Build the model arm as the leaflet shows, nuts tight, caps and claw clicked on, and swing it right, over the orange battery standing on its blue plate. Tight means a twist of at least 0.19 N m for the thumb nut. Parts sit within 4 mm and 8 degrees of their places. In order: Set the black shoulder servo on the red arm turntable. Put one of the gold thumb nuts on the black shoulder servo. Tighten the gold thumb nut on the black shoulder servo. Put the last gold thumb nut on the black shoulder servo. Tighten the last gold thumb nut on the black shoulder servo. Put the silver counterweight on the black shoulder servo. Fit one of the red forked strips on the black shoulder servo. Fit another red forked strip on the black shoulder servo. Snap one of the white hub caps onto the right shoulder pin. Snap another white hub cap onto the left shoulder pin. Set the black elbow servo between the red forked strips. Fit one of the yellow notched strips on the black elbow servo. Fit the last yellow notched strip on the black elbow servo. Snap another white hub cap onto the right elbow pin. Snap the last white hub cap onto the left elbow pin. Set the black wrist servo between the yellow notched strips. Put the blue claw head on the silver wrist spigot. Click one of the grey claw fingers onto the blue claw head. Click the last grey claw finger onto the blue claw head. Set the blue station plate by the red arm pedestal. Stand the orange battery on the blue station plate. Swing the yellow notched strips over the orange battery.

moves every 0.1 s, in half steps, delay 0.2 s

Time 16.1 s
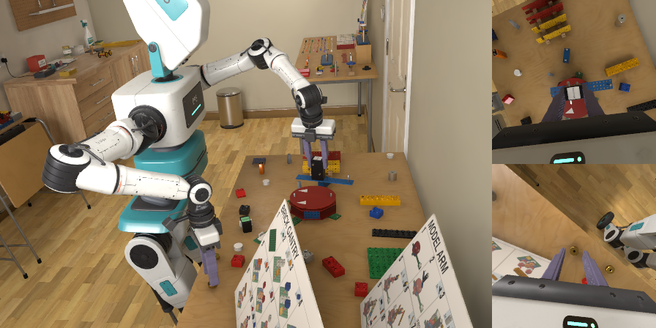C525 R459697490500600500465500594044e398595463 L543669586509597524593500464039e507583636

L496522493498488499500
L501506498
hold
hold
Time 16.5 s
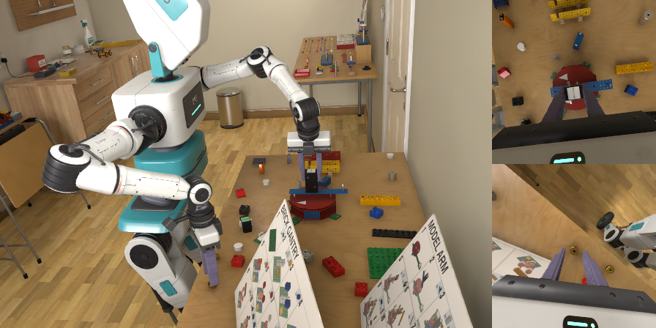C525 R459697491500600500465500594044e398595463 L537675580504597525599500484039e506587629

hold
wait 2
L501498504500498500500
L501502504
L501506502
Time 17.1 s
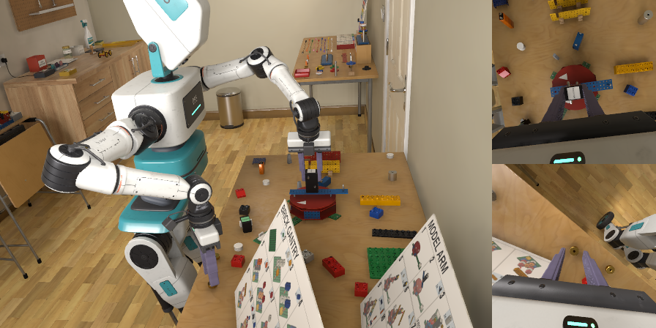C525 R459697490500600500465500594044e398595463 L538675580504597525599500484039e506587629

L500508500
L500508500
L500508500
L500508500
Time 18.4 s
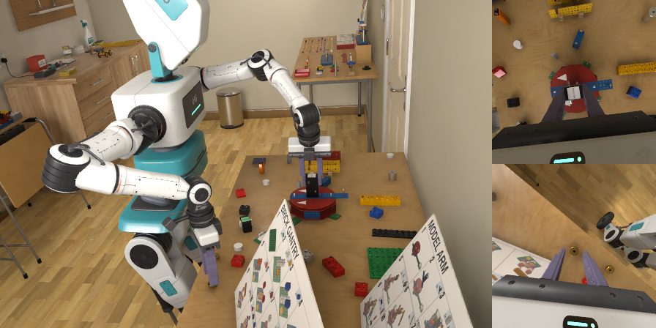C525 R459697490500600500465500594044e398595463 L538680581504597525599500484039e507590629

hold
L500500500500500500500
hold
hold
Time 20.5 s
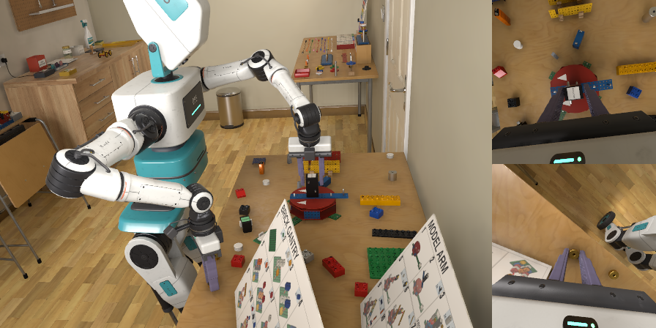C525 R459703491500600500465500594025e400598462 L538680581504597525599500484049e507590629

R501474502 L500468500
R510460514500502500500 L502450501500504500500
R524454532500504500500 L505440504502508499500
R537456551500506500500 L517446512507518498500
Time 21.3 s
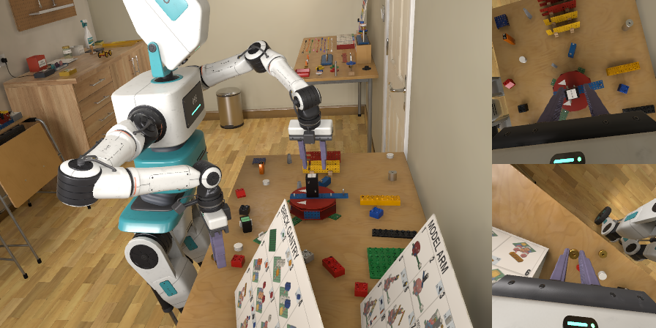C525 R466690501500600500469500595025e405605461 L542665583509595529596500470049e505583630

R554478577500506500500e612582524 L617522563519558485500e512506529
R557480582500504500500e620570538 L619526563518556482500e521524548
R558482584500504500500e620548547 L617532561514556481500e525534564
R559484587500506500500e619514549 L616534558512554481500e522536572
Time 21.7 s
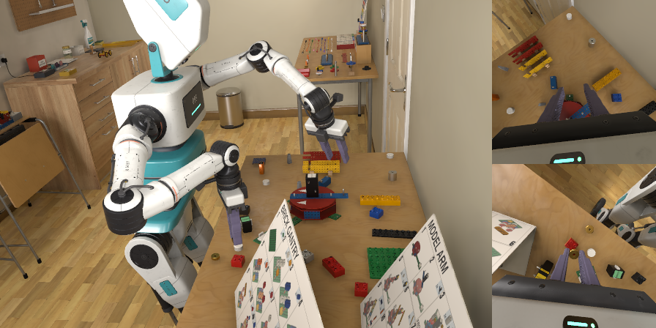C525 R478685518500600500474500596025e427625463 L565667596531588535574500433049e507584634

R562484592501506498500e618484552 L614536558510552480500e521544575
R565486597502506499500e612470559 L609534554506550481500e517546576
R567488598502506499500e604472569 L603530548503546482500e511548572
R567490598502506499500e596470577 L585524538503538484500e508540557
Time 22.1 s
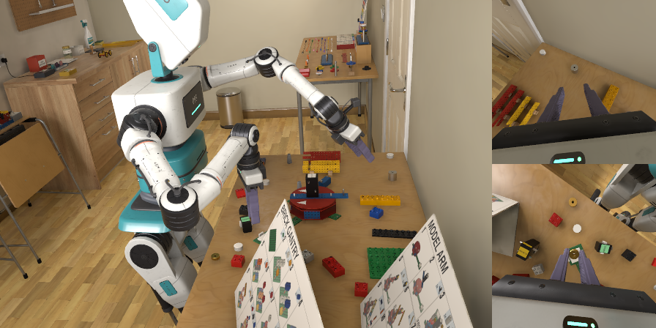C525 R491681537500600499477501597025e454629474 L591674609555579526541501409049e512593648

R568492600502508499500e583478586 L562516529502530486500
R568498598501508498500e572488593 L538508518501520490500
R567504598501506498500e559498595 L517502507
R561510588502506499500 L504502501
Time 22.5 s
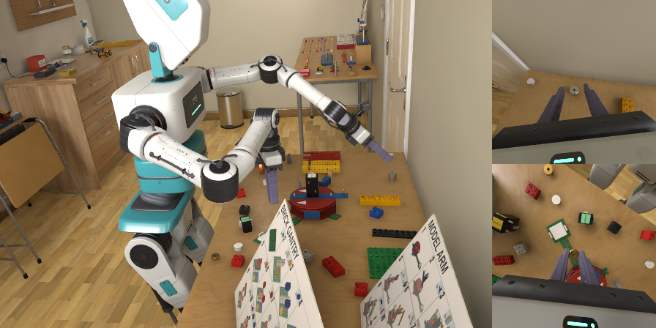C525 R507679559499600500483500599025e476623491 L610680618569572510513501401049e514601660

R551518572503506497500
R536526553503506497500
R520534529
R509530513502502499500
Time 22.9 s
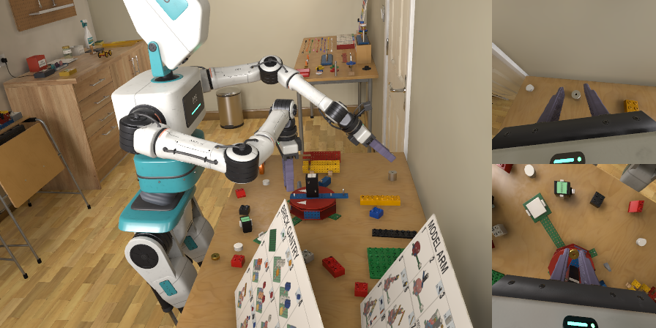C525 R520681578499600499488500599025e487623511 L612680619570571507510501400049e514602661

R503514503
hold
hold
hold
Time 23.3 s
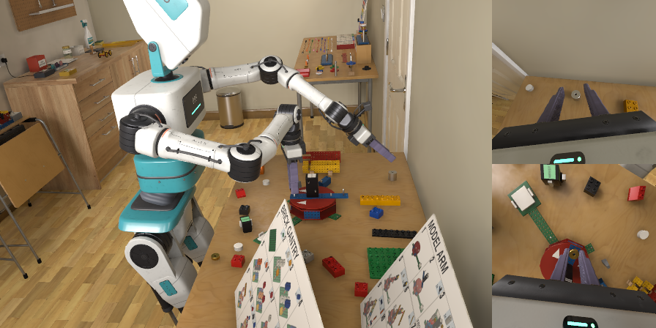C525 R523686582500600500490500599025e488625515 L612680619571571507510501400049e514602661

R501500498499500502500
hold
R502504501
R501508502
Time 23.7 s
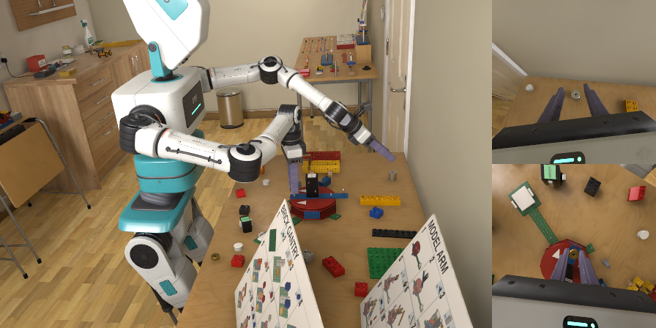C525 R523686582500600500490500600025e488625515 L612680619571571507510501400049e514602661

R499510502
R498508499
R501508498
R501508498
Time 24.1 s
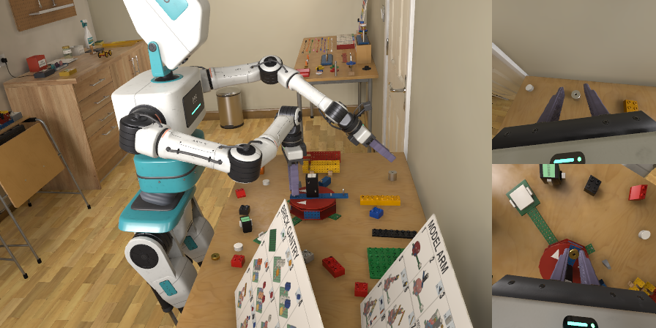C525 R523688582500600500490500599025e488626516 L612680619571571507510501400049e514602661

R500506500
hold
hold
R500504500498548499500
R500504500498596499500
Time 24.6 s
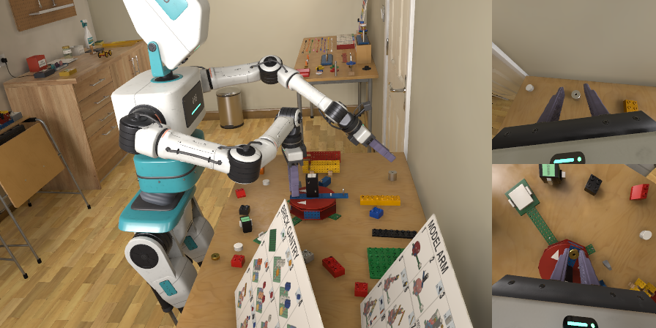C525 R523689582500600500490500599025e488626516 L612680619571570507510500400049e514602661

R500504500500612500500
R500504500500614500500
R500504500500614500500e494526506
R500504500500614500500
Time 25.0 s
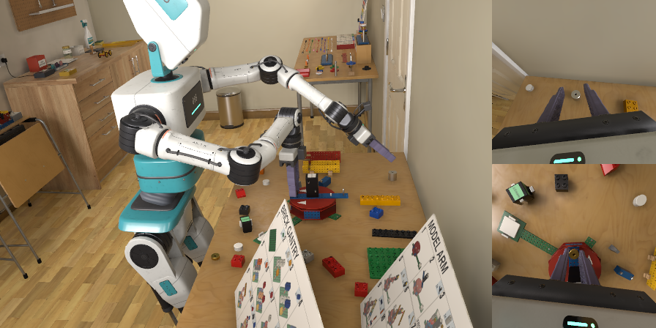C525 R523689582500600500545500589025e487628516 L612680619571571507510501400049e514602661

R500504500500614500500
R500504500500614500500
R500504500500614500500e499504502
R500504500500614500500
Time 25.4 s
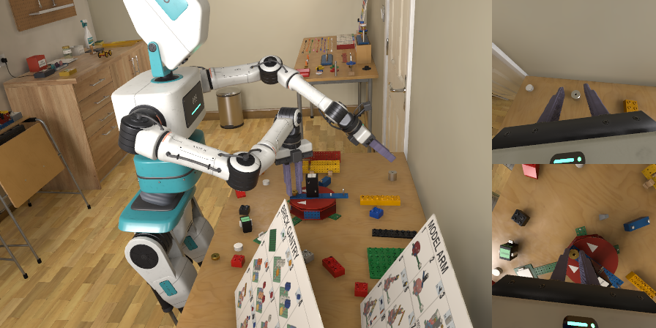C525 R523689582500600500597500524025e486633517 L612680619571571507510501400049e514602661

R500504500500614500500e501498498
R500504500500614500500
R500504500500614500500
R502504501500614500500e501496498
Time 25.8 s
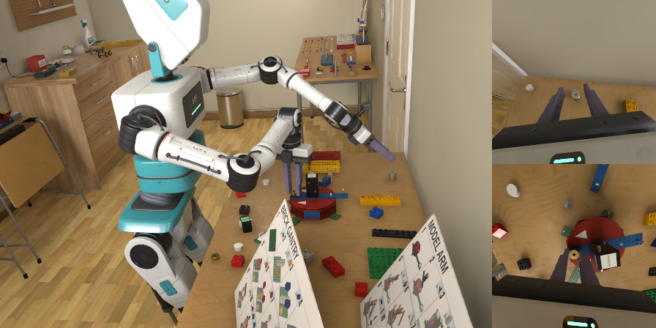C525 R523689582500600500581500441025e486633518 L612680619571570507510501400049e514602661

R502504501500614500500
R502504501500616500500e498504499
R501504498500614500500e501498498
R501504498500614500500
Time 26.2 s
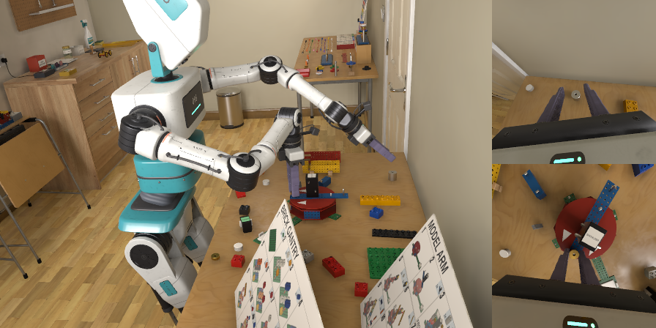C525 R523689582500600499508499400025e486634518 L612680619571570507510500400049e514602661

R501504498500614500500e498504499
R501504498500614500511e501498498
R501504498500614500500
R501504498500606500500
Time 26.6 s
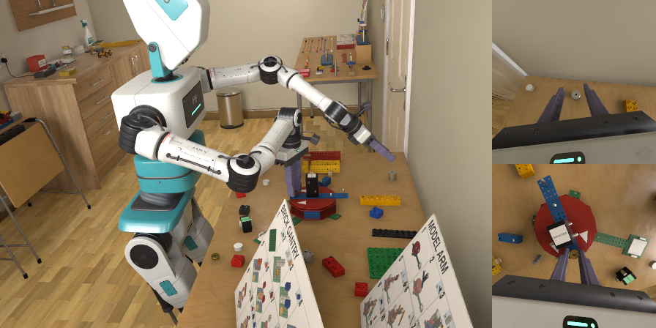C525 R523689582500600500429500429025e486634518 L612680619571571507510500400049e514602661

R501504498500566500500
R501504498500524500500
hold
hold
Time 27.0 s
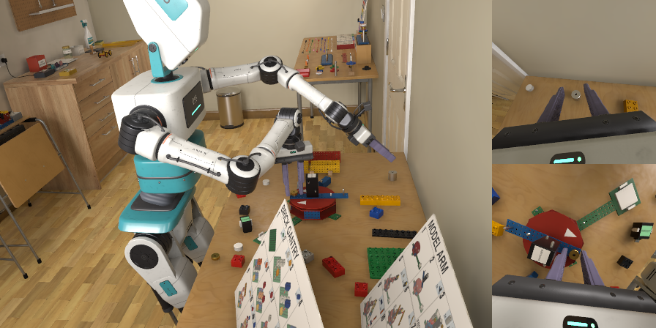C525 R523689582500600500400500493035e486636518 L612680619571571507510501400049e514602661

hold
hold
R500500500500452500500
R500500500500402500500
R500500500500386500500
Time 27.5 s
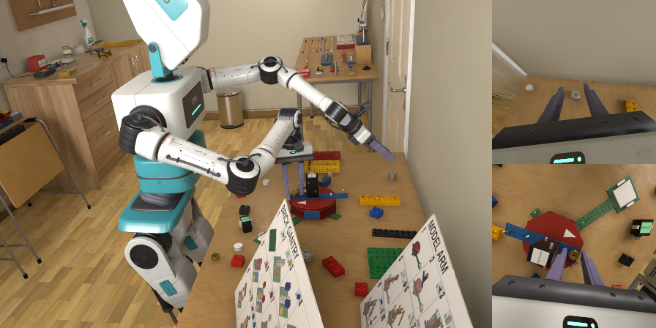C525 R523690582500600500401500489036e485636518 L612680619571571507510501400049e514602661

R500500500500386500500
R502498501500386500500
R500500500502386501500
R500500500502386501500
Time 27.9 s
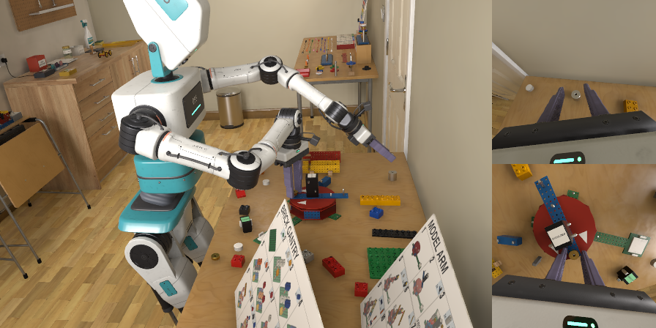C525 R523690582500600499444499417036e487631517 L612680619571571507510501400049e514602661

R500500500500386500500
R499498502500386500500
R499500502500386500500
R500500500502386501500
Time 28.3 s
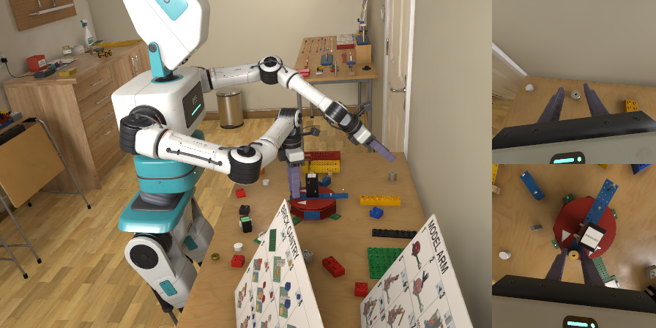C525 R523689582500600499527499404036e488627516 L612680619571571507510501400049e514602661

R500500500502386501500
R500498500500386500500
R500498500500384500500
R500500500502384501500
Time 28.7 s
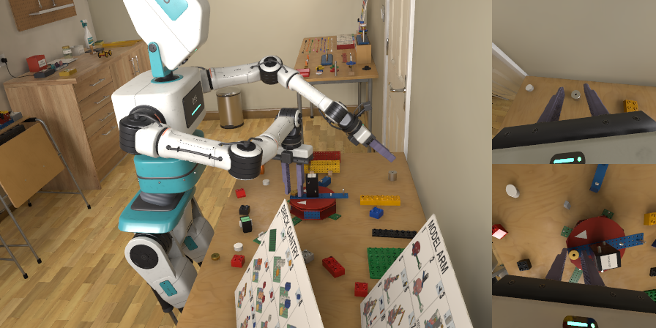C525 R523689582500600500591500460036e489624516 L612680619571571507510501400049e514602661

R500500500502386501500
R500500500500386500500
R500500500500386500500
R500498500500386500500
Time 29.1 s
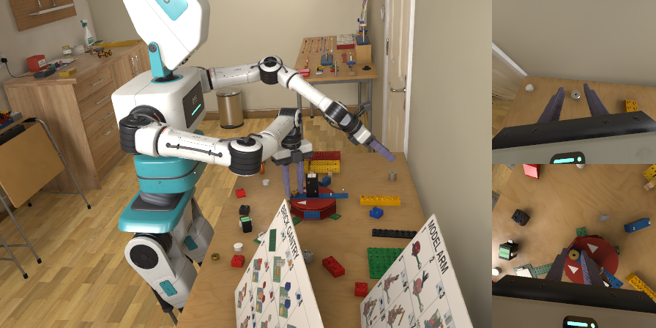C525 R523689582500600500589500545036e489621515 L612680619571571507510501400049e514602661

R500498500500386500500
R500500500500386500500
R500500500500386500465
R500500500500386500500
